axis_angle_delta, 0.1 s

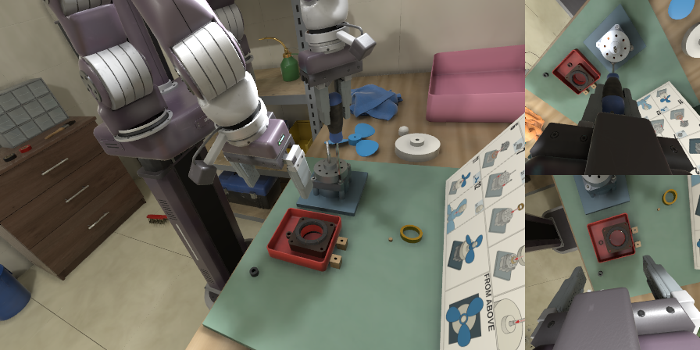R 380 -232 214, 3 26 -97, 99 -10 1, 94. L 432 -57 247, 0 0 -100, 78 63 0, 29. Base. Camera 584 -545 497, -49 66 -57, 87 43 -24

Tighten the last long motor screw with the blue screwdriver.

right position: 0.0 0.0 0.0
left position: -0.1 -0.1 -0.4; rotation: 0.00 -0.04 -1.00 10.0; gripper: 0.0
base: 0.0 0.0 0.0
